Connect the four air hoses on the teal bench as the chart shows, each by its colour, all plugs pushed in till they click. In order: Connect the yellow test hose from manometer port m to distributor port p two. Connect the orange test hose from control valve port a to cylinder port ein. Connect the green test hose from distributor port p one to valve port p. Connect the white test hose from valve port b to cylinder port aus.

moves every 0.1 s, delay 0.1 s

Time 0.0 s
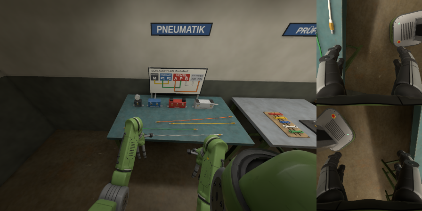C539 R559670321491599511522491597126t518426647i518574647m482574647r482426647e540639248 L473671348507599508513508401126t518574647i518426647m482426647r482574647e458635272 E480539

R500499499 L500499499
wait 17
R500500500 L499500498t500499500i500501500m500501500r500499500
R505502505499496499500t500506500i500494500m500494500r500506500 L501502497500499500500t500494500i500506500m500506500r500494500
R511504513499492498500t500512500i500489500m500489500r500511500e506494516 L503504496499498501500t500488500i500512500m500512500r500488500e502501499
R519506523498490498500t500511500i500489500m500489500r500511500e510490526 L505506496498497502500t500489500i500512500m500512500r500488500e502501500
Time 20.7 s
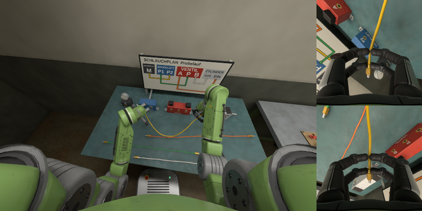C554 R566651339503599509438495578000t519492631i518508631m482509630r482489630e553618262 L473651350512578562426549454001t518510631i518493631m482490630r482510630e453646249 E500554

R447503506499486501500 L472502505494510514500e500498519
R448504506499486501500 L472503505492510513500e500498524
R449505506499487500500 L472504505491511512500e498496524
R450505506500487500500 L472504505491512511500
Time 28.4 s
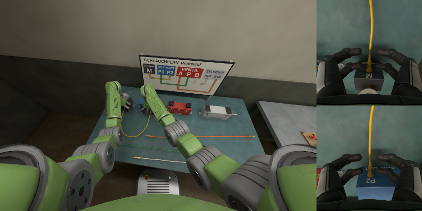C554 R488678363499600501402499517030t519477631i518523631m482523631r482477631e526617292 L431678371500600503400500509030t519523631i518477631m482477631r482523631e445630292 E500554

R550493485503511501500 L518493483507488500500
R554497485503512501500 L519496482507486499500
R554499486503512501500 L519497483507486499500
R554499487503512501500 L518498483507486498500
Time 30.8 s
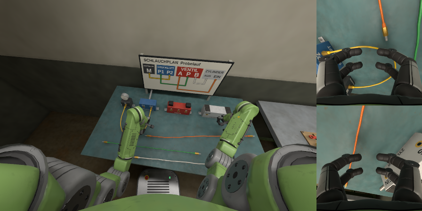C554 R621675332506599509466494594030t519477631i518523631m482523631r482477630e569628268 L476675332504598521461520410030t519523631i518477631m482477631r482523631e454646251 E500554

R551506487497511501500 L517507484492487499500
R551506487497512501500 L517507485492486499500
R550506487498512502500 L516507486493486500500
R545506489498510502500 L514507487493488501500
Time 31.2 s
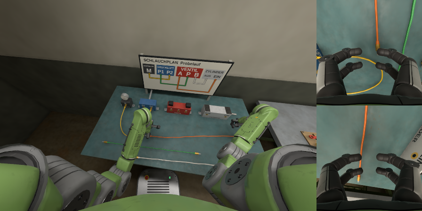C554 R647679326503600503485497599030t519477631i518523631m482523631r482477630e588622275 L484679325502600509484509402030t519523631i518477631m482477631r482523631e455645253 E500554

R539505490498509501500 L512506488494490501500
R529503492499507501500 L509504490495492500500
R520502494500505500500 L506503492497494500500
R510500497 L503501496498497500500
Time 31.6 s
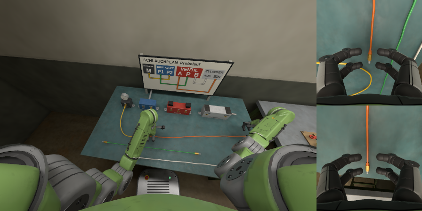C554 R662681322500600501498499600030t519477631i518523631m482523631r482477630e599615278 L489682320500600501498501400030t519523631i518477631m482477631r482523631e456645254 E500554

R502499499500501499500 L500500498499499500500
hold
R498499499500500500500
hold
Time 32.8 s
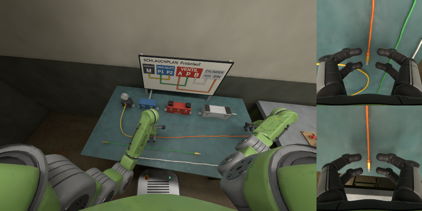C554 R664682321500600500499500600030t519477631i518523631m482523631r482477630e600615278 L490682319500600500500500400030t519523631i518477631m482477631r482523631e457645255 E500554

R498516498 L502517500501506499500
R499517499 L502519500501505500500
R498516499 L501517499500503500500
R499513499 L500514499
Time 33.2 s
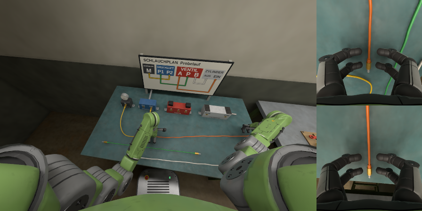C554 R663690321500600500499500600030t519477631i518523631m482523631r482477630e600617278 L491691320500600500492500400030t519523631i518477631m482477631r482523631e456646253 E500554

R499510499500500500500 L499511499
R499506499 L499507499
R499502499 L499503499
hold
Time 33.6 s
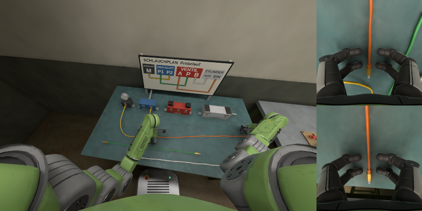C554 R663694321500600500499500600030t519477631i518523631m482523631r482477630e600617279 L491694320500600500492500400030t519523631i518477630m482477630r482523630e456646253 E500554

hold
R498499499t500505500i500495500m500495500r500505500 L498501498t500496500i500505500m500505500r500495500
R499498499 L498500498
Ri500495500m500495500r500505500 Lt500496500i500505500
Rt500503500i500495500m500495500r500505500 L499499499t500497500i500505500m500505500r500495500
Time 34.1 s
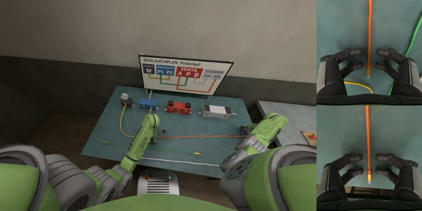C554 R663694321500600500499500600023t519480631i518520631m482520631r482480630e600617279 L491694320500600500492500400024t519520631i518480630m482480630r482520630e456646253 E500554

R499498499i500495500m500495500r500505500 Li500505500m500505500r500495500
Rt500502500i500495500m500495500r500505500 Lt500497500i500505500m500505500
Rt500503500i500495500m500495500r500505500 Lt500497500i500505500m500505500r500495500
Rt500504500i500495500m500495500r500505500 Lt500496500i500505500m500505500r500495500
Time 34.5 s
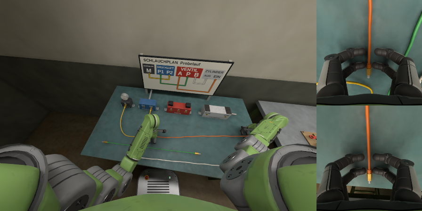C554 R663693321500600500499500600015t519483631i518514631m482515631r482485630e600617278 L491694320500600500492500400016t519517631i518486630m482486630r482515630e455646253 E500554

Rt500504500i500495500m500495500r500505500 Lt500496500i500505500m500505500r500495500
Rt500504500i500495500m500498500r500501500 Lt500496500i500505500m500501500r500500501
Rt500504500i500495500m500500499r500499500 Lt500496500i500505500m500499500r500501500
Rt500504500i500495500 Lt500496500i500505500
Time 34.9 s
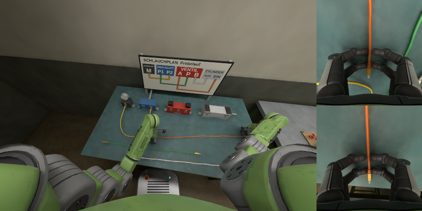C554 R663693321500600500499500600005t519488631i518509631m482511631r482489631e600617279 L491694320500600500492500400006t519512631i518491631m482489631r482512631e456646253 E500554

Rt500505499i500494499 Lt500495500i500505500
Rt500505499i500494499 Lt500495499i500506499
Rt500502499i500497498m500499500r500502499 Lt500499498i500503498m500502499r500498499
R498496499t500504496i500492495m500494497r500507496 L499498499t500496496i500507495m500506497r500494497
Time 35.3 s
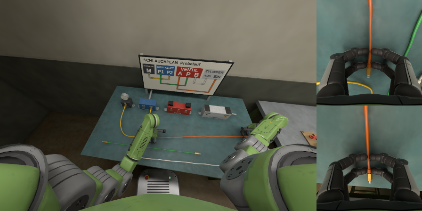C554 R663693321500600500499500600002t519490632i518507632m482512630r482487631e600617279 L491694320500600500492500400002t519510632i518492632m482488631r482513631e456646253 E500554

R498491499t500508494i500488492m500490495r500511494 L500493499t500493495i500512493m500511495r500489495
R497483499500500499500t500510493i500485490m500488493r500513493 L501484501502501499500t500490494i500514491m500513493r500487493
R495475500501498497500 L503476504504502498500t500493496i500511494m500508496r500491496
R494472501503496495500e485503493 L504472509507504497500t500494497i500508495m500506497r500494497e502499504
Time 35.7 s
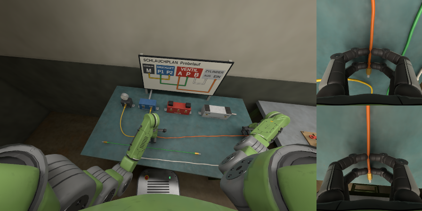C554 R663688321501600500499500600001t519490631i518507632m482510630r482490630e597618277 L491689320501600502491502400001t519510631i518493631m482490630r482510630e456646253 E500554

R493474503505494492500 L506473515511507495500
R492476504506492491500 L507476518514509495500i500509495
R491477504506491491500 L507477519514510495500
R491478503505490491500 L509478517513512496500
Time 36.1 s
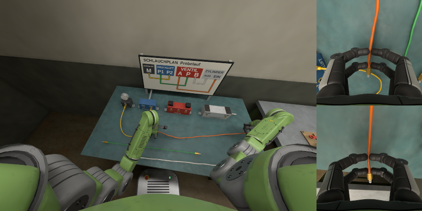C554 R661678323511599507490494599001t519490631i518507632m482510630r482490630e591621274 L495679327507598516482517403001t519510631i518493631m482490630r482510630e456646253 E500554

R490481503504489491500 L510481515513512498500
R490484504503488492500 L510484515512513499500
R489487504502487492500 L510486514511514500500
R488490504501487493500 L510490513511515501500
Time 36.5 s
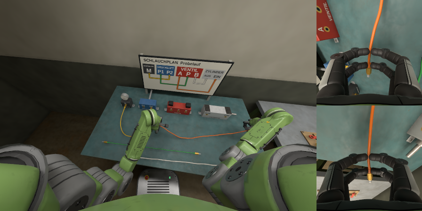C554 R657669326523596518470490595001t519490631i518507632m482510630r482490630e581626268 L500670336516593533463537415001t519510631i518493631m482490630r482510630e457645254 E500554

R488493503500486494500 L510494512509515502500
R488496503499485495500 L511497511507515504500
R488499503498485496500 L511498509506516505500
R487500503497486497500 L511499508504516506500
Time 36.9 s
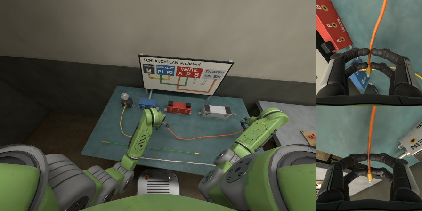C554 R653667327527594522452493587001t519490631i518507632m482510630r482490630e577627266 L505668341520590540446544428001t519510631i518493631m482490630r482510630e458645256 E500554

R487499503496486498500 L511499507503516507500
R488500503495485499500 L511500506501516507500t500494496m500507496r500493496
R488501502495485500500 L511502505500516507500t500493496i500510494m500508496r500492496
R488503502495486501500 L510503504499515508500
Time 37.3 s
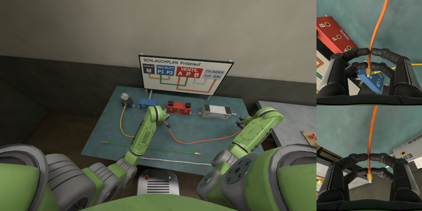C554 R647667329526594523433500574001t519490631i518507632m482510630r482490630e575628266 L510668344520590538426540446001t519510631i518493631m482490630r482510630e461644261 E500554

R488504502494486502500 L509504504498515508500
R488506502494486502500 L510506503496515508500
R489507502494487502500 L510507502496515508500
R489507501494487503500 L509507501496515508500
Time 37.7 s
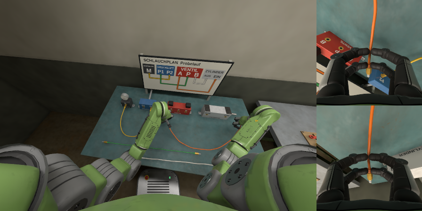C554 R642670330519596519419504558001t519490631i518507632m482510630r482490630e575626267 L515670346517594530411528464001t519510631i518493631m482490630r482510630e466642267 E500554

R490507501495487503500 L509508500495515508500
R489508501495487503500 L509508500494515508500
R489508501494486504500 L509508500494515507500
R490507501494486504500 L508507500494515507500
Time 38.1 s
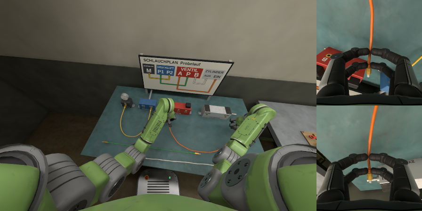C554 R638674331511598514409505540001t519490631i518507632m482510630r482490630e575625269 L519674347511597519402514485001t519510631i518493631m482490630r482510630e471638274 E500554

R490506502495487504500 L508507500494515507500
R490508503495488504500 L508508502494513506500
R491511505496490503500 L508511504494512505500
R494514508497493502500 L506514507496509503500i500511493m500509495r500491495
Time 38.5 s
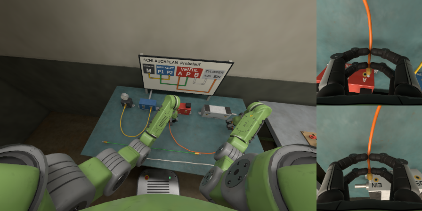C554 R633679332502600506402501519001t519490631i518507632m482510630r482490630e578623274 L523679348503600507400502508001t519510631i518493631m482490630r482510630e478632282 E500554

R498515510 L503515509t500492495i500513492m500510494r500490494
R500511509500499500500 L501511508t500491494i500514491m500511493r500489493
Lm500512493r500488493
R499499499 L499500499501500500500
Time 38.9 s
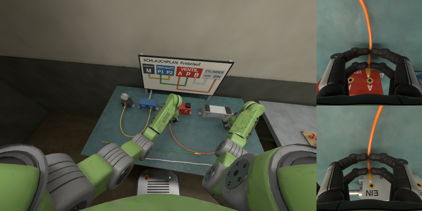C554 R632684336501600503401500514001t519490631i518507632m482510630r482490630e579623276 L525684351501600504401501514001t519510631i518493631m482490630r482510630e480630285 E500554

hold
hold
hold
L499499500
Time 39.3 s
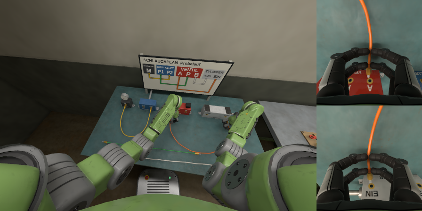C554 R632684336501600504401500514001t519490631i518507632m482510630r482490630e579623277 L525685351501600505401500514001t519510631i518493631m482490630r482510630e480630285 E500554

R499499501500501500500 L499499502499500500500
R497498504499502500500 L498498505499499500500
R496497507498503500500 L498498507499499501500
R497496507497503500500 L498498507499499501500
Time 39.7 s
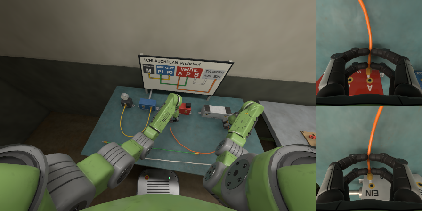C554 R632684338501600503401500516001t519490631i518507632m482510630r482490630e580622278 L525684353501600504401500513001t519510631i518493631m482490630r482510630e481628287 E500554

R498497506 L498498506499499500500
R498499503 L498499503
R499499502 L499499503
R500498503 L500499503
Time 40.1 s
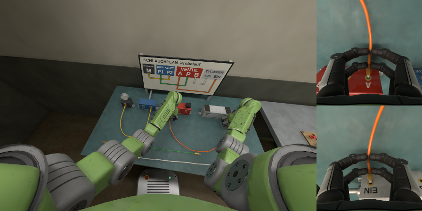C554 R631684340501600500402501518001t519490631i518507632m482510630r482490630e580621280 L524684355500600502401500512001t519510631i518493631m482490630r482510630e481627289 E500554

R500498504 L500499504
R500498505 L500499505
R499499504 L500498504t500492495i500513492m500510494r500490494
R499499503500500500500 Lt500491495m500511494r500489494
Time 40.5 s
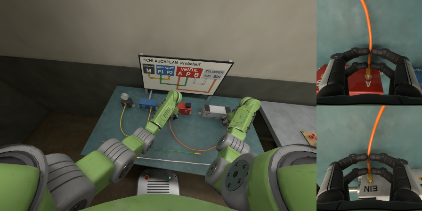C554 R632684342501600500402501518001t519490631i518507632m482510630r482490630e581620282 L525685357500600502401500512001t519510631i518493631m482490630r482510630e482625291 E500554

L499499503t500491494i500514491m500512493
hold
hold
R500497506t499511492i500483488m500485491r500515491 L500498507t500488492i500517488m500515491r500486491
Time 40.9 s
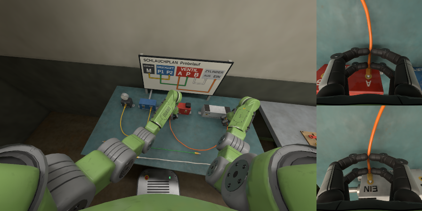C554 R632684343500600500402500518001t519490631i518507632m482510630r482490630e582620283 L525685358500600502401500512001t519510631i518493631m482490630r482510630e482625292 E500554

R501496510t499517487i500474479m500477483r500523483 L501497511t500483487i500525479m500523483r500477483
R501496513t500520483i500470473m500472477r500528478 L501496514t500479484i500530474m500527478r500473478
R501496514t500520484 L501496515i500530474r500472478
R502495517501500500500 L501494518
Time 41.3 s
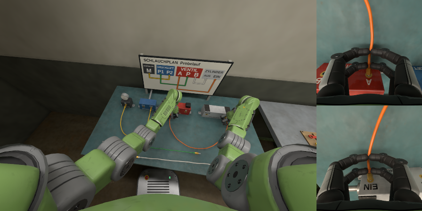C554 R632684345500600500402500518000t519491630i518507631m482510630r482490630e583618287 L525685360500600501401500512000t519509630i518494631m482491630r482510630e484622296 E500554

R502495519 L501494520m500527478
R502496517i500470474m500472476r500528477 L501495520
Lm500528477r500472477
L501496516
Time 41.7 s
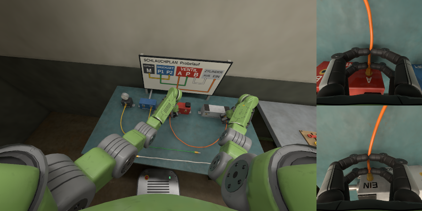C554 R632684348499600500402499519000t518492630i518507631m482510630r482490630e584617290 L526684363500600501401500512000t519509630i518494630m482491630r482510630e484621299 E500554

R502496514 L501497515
R502497509 L500498510
R501497503 L499498504
R500498500 L499499501
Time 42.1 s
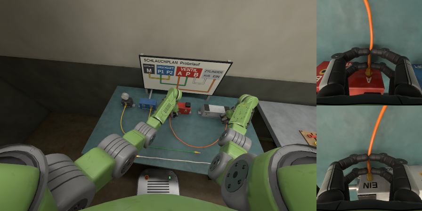C554 R632684348499600500402499519000t518492630i518507631m482509630r482490630e584618290 L526684363500600502401500512000t519509630i518494630m482491630r482510630e484621299 E500554

R499498499 L498499499
hold
R499498500
hold
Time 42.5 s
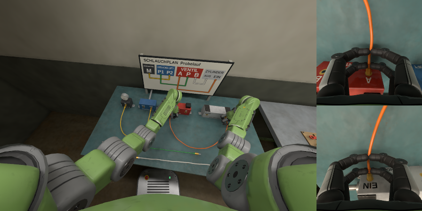C554 R632684344500600500402500519000t518492630i518507631m482509630r482490630e583619284 L525684360500600502401500512000t519509630i518494630m482490630r482509630e483623293 E500554

Rr500528477
Rm500473477 Lt499480485i500529475m500527478r500473478
R499499500t500512490i500479483m500481485r500520485 Lt499487490i500520484m500520485r500481485
Rt500498497i500499495m500498496r500502496 L499500500t499502497i500500495m500502496r500498496
